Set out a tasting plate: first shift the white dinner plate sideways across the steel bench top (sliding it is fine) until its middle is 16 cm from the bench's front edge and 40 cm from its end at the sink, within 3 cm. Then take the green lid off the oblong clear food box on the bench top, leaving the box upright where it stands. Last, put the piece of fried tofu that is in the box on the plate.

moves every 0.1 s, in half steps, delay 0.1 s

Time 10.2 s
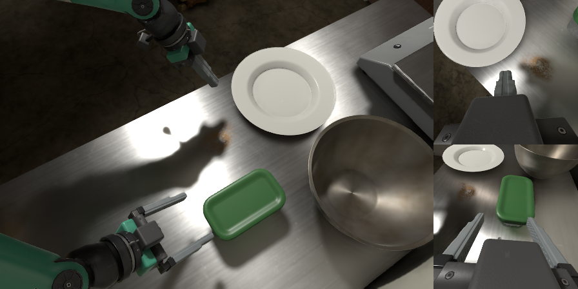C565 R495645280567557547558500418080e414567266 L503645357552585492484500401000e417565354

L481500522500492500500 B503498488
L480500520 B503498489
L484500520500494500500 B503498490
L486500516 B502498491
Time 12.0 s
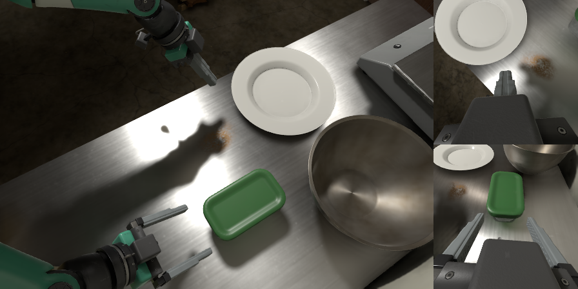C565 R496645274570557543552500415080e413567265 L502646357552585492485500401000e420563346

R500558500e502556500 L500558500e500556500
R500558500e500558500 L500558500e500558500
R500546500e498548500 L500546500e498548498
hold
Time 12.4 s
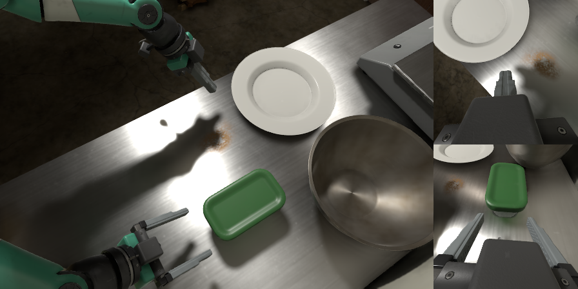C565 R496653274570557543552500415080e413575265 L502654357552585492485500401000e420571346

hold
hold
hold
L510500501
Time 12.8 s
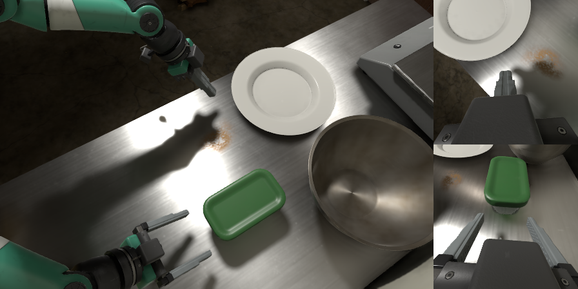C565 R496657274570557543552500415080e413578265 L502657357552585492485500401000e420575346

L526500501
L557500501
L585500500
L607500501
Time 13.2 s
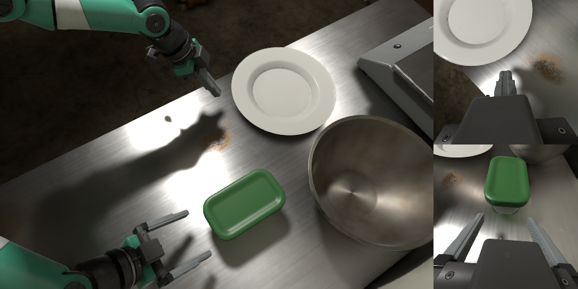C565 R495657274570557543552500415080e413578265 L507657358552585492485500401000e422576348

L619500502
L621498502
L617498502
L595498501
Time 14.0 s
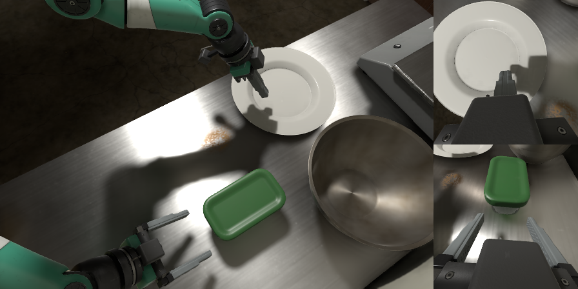C565 R496657274570557543552500415080e413578265 L535657358552585492485500401000e447581355

hold
hold
L500506500
L500512500
L500526502
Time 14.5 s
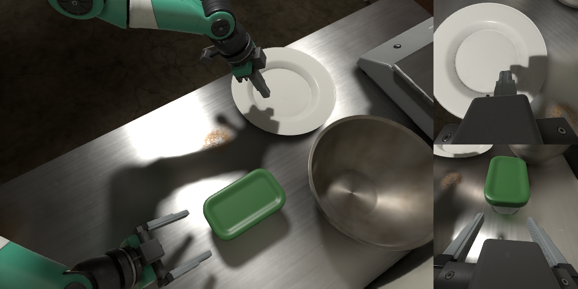C565 R496657274570557543552500415080e413578265 L536657358552585492485500401000e448581355

L500538502
L500546502
L496546498
L481534492500500502500
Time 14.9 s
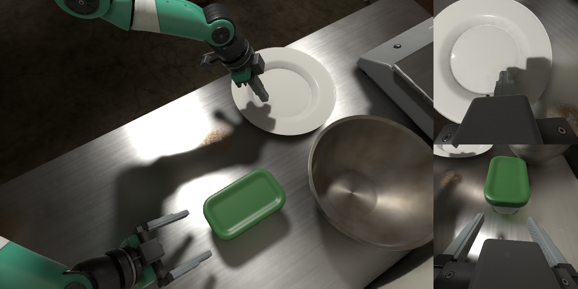C565 R496657274570557543552500415080e413578265 L536663358552585492485500401000e451581356

L461522480502500504500
L431512466503504508500
L408506453503506510500
L386506443501510512500
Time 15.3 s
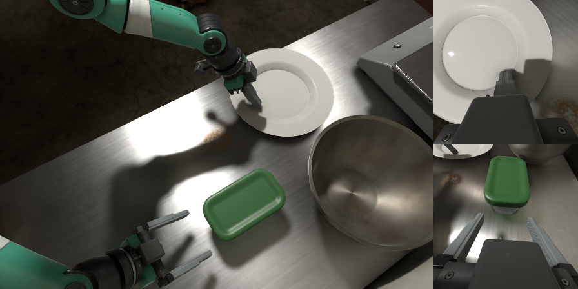C565 R496657274570557543552500415080e413578265 L530666355550586492485500401000e449581355

L378506436501514512500
L375506432501520510500
L375504430501524508500
L375504428501532508500
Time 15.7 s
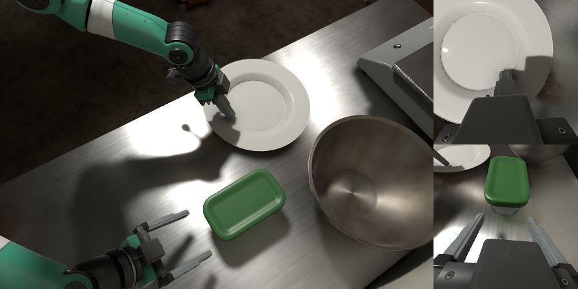C565 R496657274570557543552500415080e413578265 L512666345545589490477500403000e435579356

L374504426501538506500
L380504426501544506500
L387504427502550504500
L395504432502552504500
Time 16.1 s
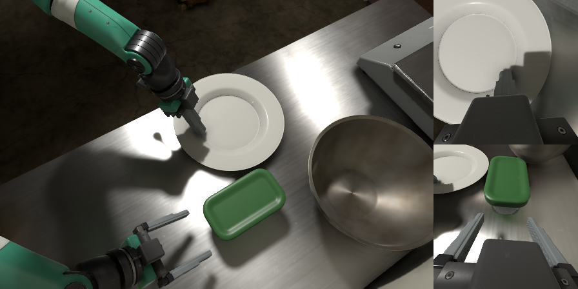C565 R496657274570557543552500415080e413579265 L494666334540590482459500409000e424576365

L404504435500554502500
L410504438500554502500
L416502437500554502500
L418500437500554502500
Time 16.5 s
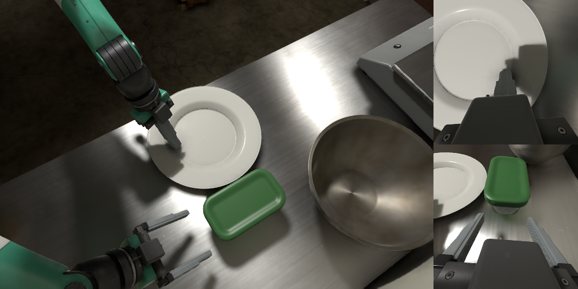C565 R496657274570557543552500415080e413579265 L479667325533590473436501424000e428574378

L420500437498554502500
L418502435498554502500
L415500432498554500500
L408500422498554500500
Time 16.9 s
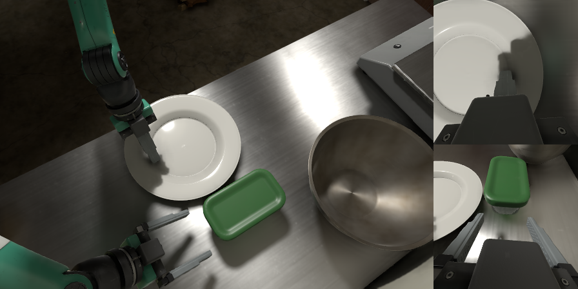C565 R496657274570557543552500415080e413578265 L468667315524591465417501444000e439574384

L403500415498554500500
L399500409498550500500
L396500404496546500500
L398500401494538501500
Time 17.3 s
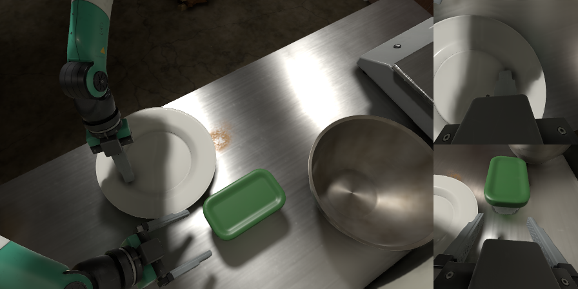C565 R496657274570557542552500415080e413578265 L454667303514590459405501469000e450577380

L399502399494532501500
L408502404494524501500
L419500413494518501500
L440500437494512501500
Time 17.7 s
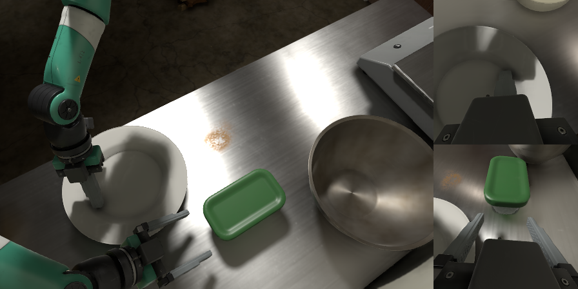C565 R496657274570557542552500415080e413578265 L439667287507589454401500485000e452580366

L463500458
L479500478
hold
hold
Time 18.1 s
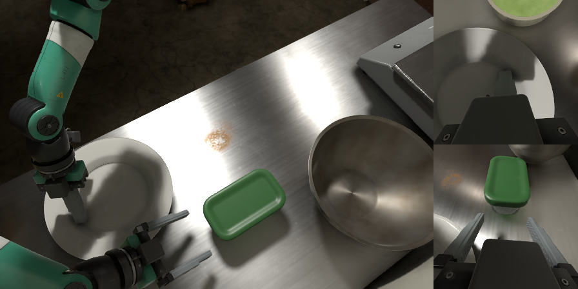C565 R496657274570557543552500415080e413578265 L433667281505588452401500489000e449581358

hold
hold
L502490500
R500502500 L506480501498498500523
R504510503 L525462507498494500500
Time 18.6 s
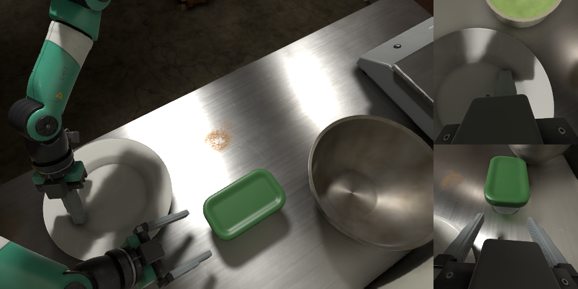C565 R496657274570557543552500415080e413579265 L432666281505588452401500489000e449581358

R511520509 L548450516498490498500
R520534514 L581450525496482498500
R526546517500498500500 L611456533496476497500
R531548521 L632464539494472497500
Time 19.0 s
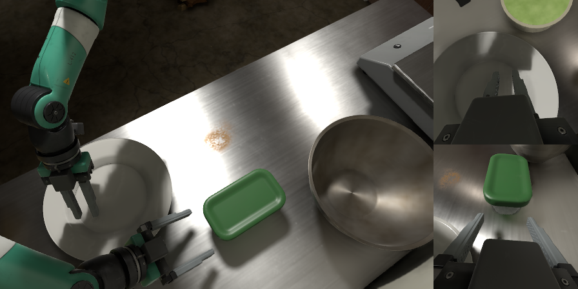C565 R497660275570557543552500415080e415579263 L440659283508587451401500484023e451580364

R531544521 L640468544494470497500
R533530522 L642470545494468497500
R533518522 L644470545494466497500
R535510524 L648470543494466497500
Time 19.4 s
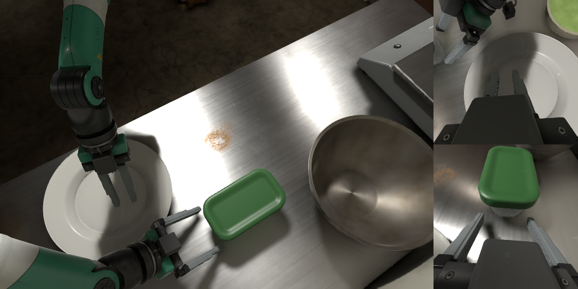C565 R502666278570557543553500415080e424581259 L461654289516585451405500469023e448578375

R535506524 L650470539494468497500
R533504520 L649472520496470497500
R528502519 L644476495496474497500
R520500512 L626482461498480496500
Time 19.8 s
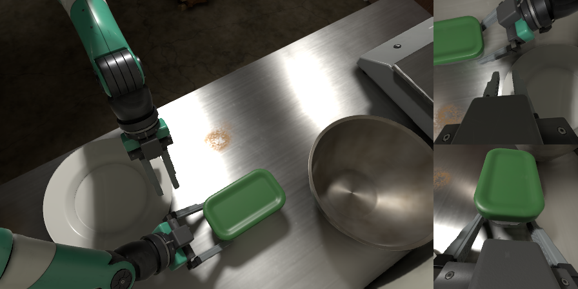C565 R508667282570557543553500415080e430581257 L483650294525584452411499453023e438578374

R513500507500500500460 L605490435
R506500503500500500460 L583494420
R502500502500500500460 L565498418
R500500500500500500460 L545498434
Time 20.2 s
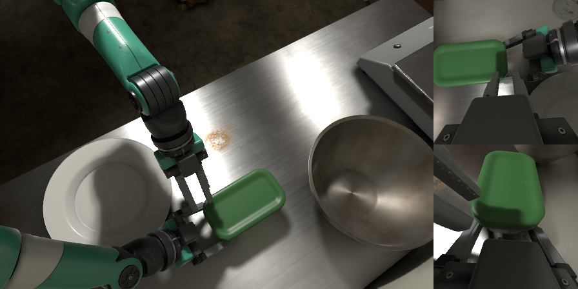C565 R510667283570557543553500415075e433581257 L499648284529583453415500448023e443580361

R500500500500500500490 L529498454
R500500500500500500490 L515498476
R500500500500500500490
L503500496
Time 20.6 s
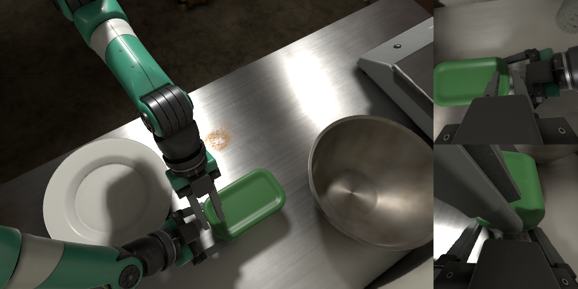C565 R510667283570557543553500415075e433581257 L503648277529583453415500448023e450581353

hold
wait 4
L500504500
L500508500
L500516500
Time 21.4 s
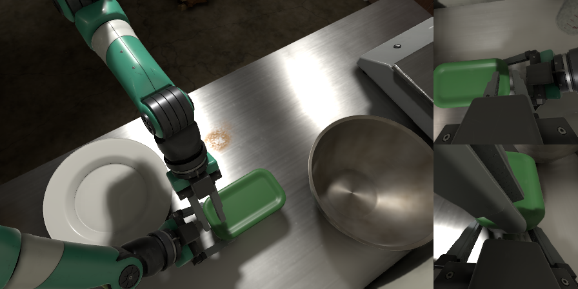C565 R510667283570557543553500415075e433581257 L504648277529583453415500447023e450581353

L500522500
L498524500
L500518500
L500512500
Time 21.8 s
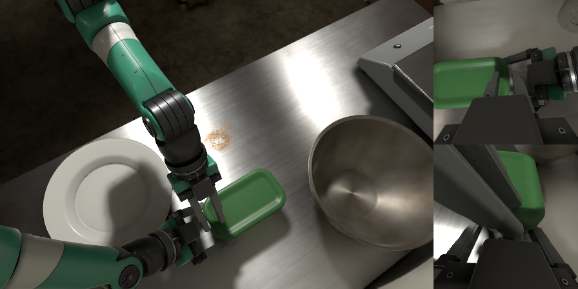C565 R510667283570557543553500415075e433581257 L504651277529583453415500447023e450581352

hold
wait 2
L500502500500500500477
hold
hold
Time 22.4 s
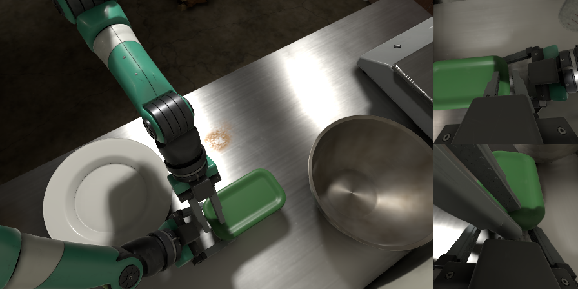C565 R510667283570557543553500415075e433581257 L504652277529583453415500447023e451581352

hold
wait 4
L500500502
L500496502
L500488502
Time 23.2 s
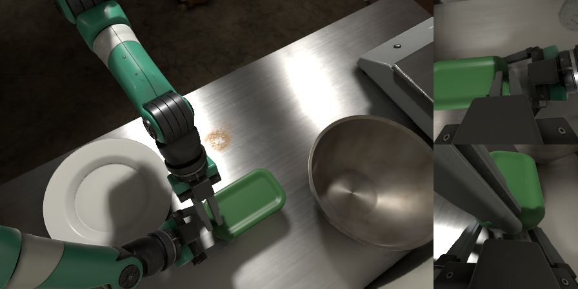C565 R510667283570557543553500415075e433581257 L504652277529583452415500448010e451581352

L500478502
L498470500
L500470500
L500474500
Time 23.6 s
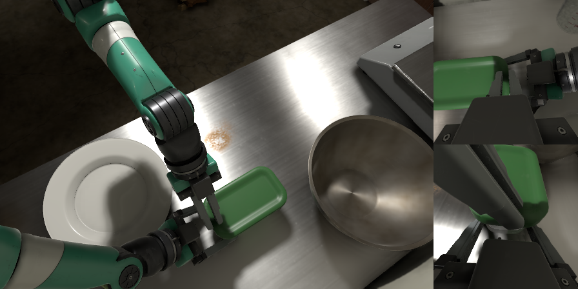C565 R510667283570557543553500415075e433581257 L504649277529583453415500447011e450581352

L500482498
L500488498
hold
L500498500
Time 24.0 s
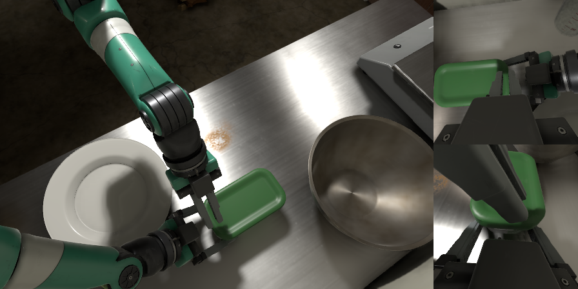C565 R510667283570557543553500415075e433581257 L504646277529583453415500447002e450581353

hold
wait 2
L500500500500500500523
hold
hold
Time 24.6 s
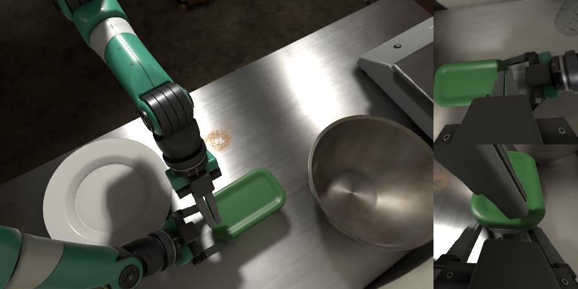C565 R510667283570557543553500415075e433581257 L504646277529583453415500447010e450581353

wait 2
L500502500
L500506500
L500512500
L500520500
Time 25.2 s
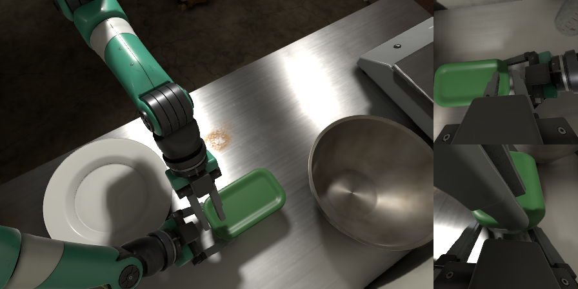C565 R510667283570557543553500415075e433581257 L504646277529583453415500447023e450581353

L500526500
L500528500
L500526502
L500518502
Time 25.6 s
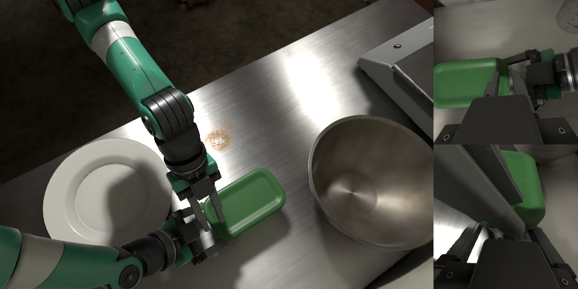C565 R510667283570557543553500415075e433581257 L504650277529583453415500447023e450581352

L500510500502498500500
L502504500
hold
L500502500
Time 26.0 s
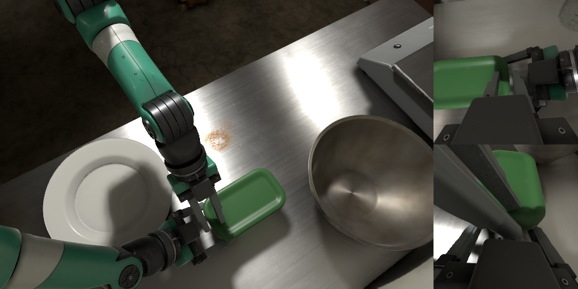C565 R510667283570557543553500415075e433581257 L504652277530583453415501447023e451581352

hold
L500502500500500500477
hold
hold
hold
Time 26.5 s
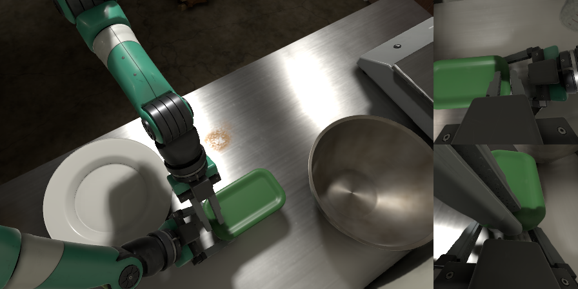C565 R510667283570557543553500415075e433581257 L504652277530583453415501447012e451581352

hold
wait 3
L500496500
L500490500
L500478500498502500500
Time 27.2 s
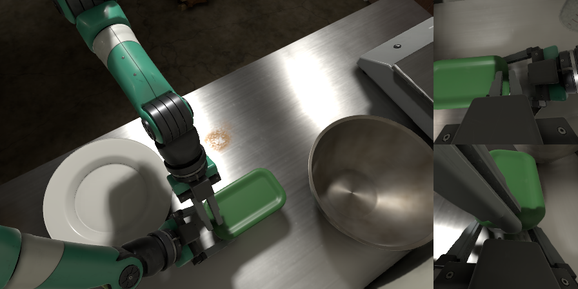C565 R510667283570557543553500415075e433581257 L504652277530583454415501447010e451581352

L500468500
L500470500
L500476500
L500484500
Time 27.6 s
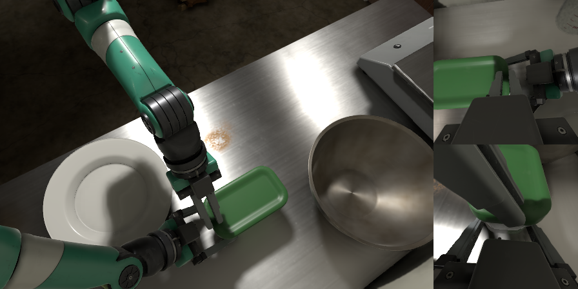C565 R510667283570557543553500415075e433581257 L504648277529583453415500447010e450581353

hold
hold
hold
hold
R500500500500500500510 L497500508
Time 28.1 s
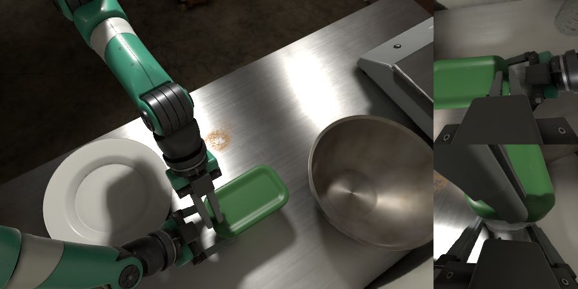C565 R510667283570557543553500415075e433581257 L504646277529583453415500448010e450581353

L494500519
L484500548
L475500576
R496500498 L466502601
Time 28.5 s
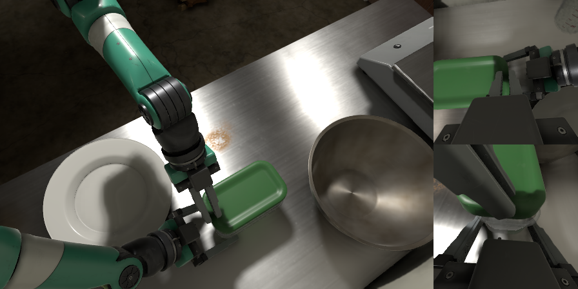C565 R510667283570557543553500415080e433581257 L502646281529583453415500448010e448581355

R489500495 L461502613
R478498486 L460506618
R465498480 L459514616
R458492473 L465536597
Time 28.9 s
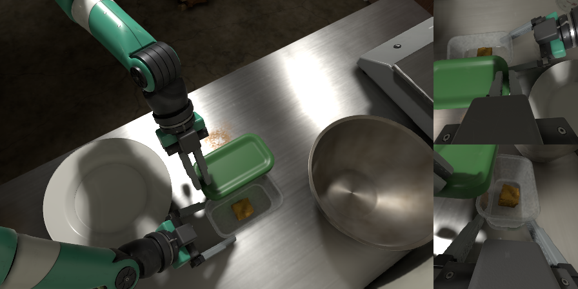C565 R508667282570557543553500415080e432581257 L497647298529583452415500448010e437579365

R452488469 L475558574
R454472471 L483578546
R459460475 L491584525
R463452478 L497574512
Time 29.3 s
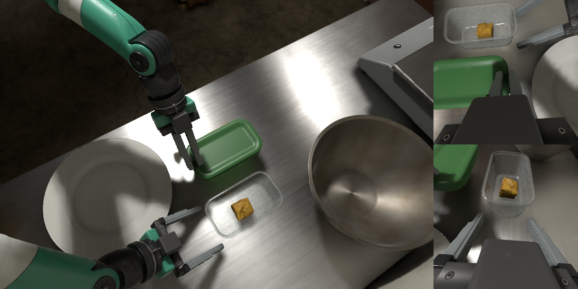C565 R501664277570557543553500415080e424580259 L493655309529583452415500448010e428577367

R470450481 L501556506
R478462486 L500536502
R489474491 L500522502
hold
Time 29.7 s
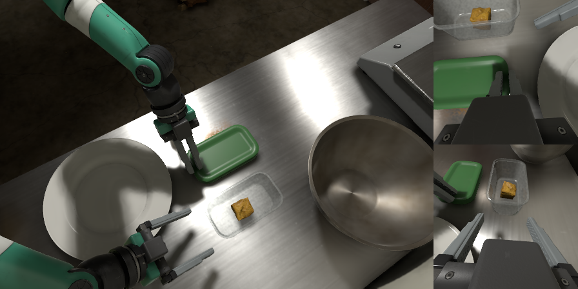C565 R496657275570557543553500415080e414579264 L493664310529583452415500448010e431578365

L500506500500500500515
hold
hold
hold
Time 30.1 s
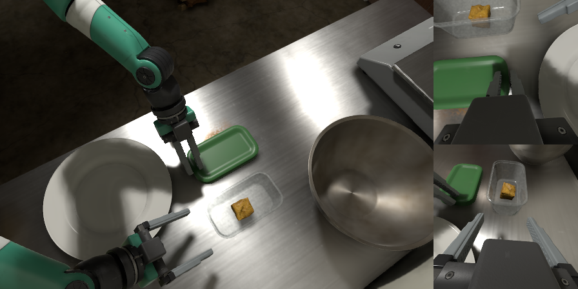C565 R496656274570557543553500415080e413579265 L493665310529583452415500447023e432578365

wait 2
L500494500
L502484500500500500534
L504460498
L509438493
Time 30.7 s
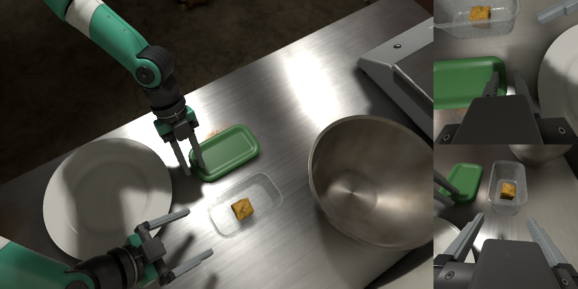C565 R496656274570557543553500415080e413579265 L493664310529583452415500448025e431578365

L525424477
L547422458
R500500500 L571436439
L588456427498500498500
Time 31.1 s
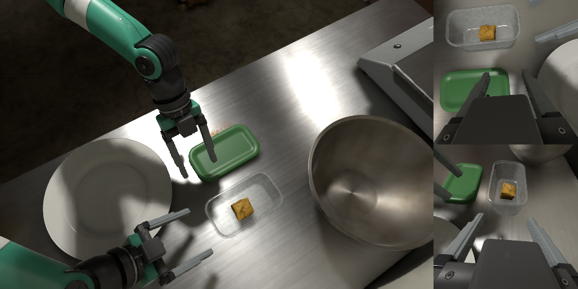C565 R496656274570557543553500415080e413579265 L497653306530583452415500448059e430578366

L595476420
L597490418
L588504425500500500500
L575516437502500502500
